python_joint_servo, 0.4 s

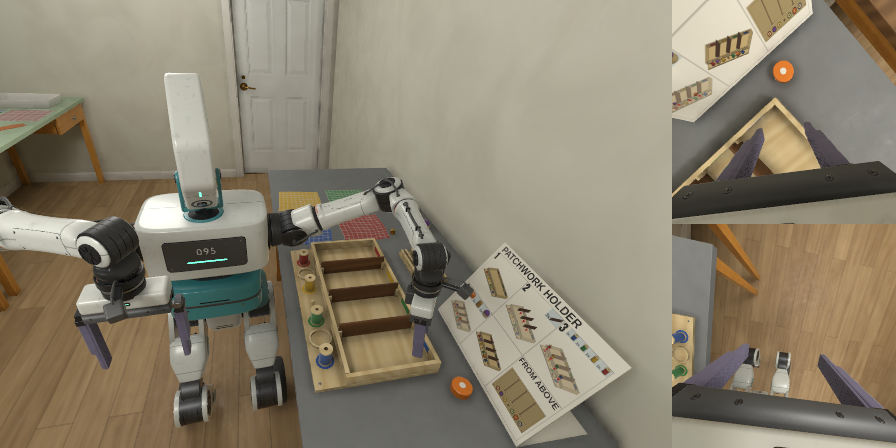R joints 134 22 -105 84 -50 98 -121, 430 -95 225, 0 0 -100, 0 -100 0, 128. L joints -18 115 20 92 108 -87 63, 426 510 103, 7 10 -99, 80 -60 -1, 74. Torso joints 216. Base. Camera 916 102 803, -81 26 -53, 26 96 7
right.servo_j([2.345, 0.387, -1.836, 1.463, -0.873, 1.707, -2.114])
right.gripper.move(0.128)
left.servo_j([-0.307, 2.011, 0.344, 1.603, 1.880, -1.515, 1.101])
left.gripper.move(0.074)
torso.move(0.216)
base.move(0.000, 0.000, 0.000)

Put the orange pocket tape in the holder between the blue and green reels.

right.servo_j([2.344, 0.386, -1.836, 1.461, -0.873, 1.708, -2.115])
left.servo_j([-0.638, 2.131, 0.464, 1.162, 2.008, -1.443, 0.661])
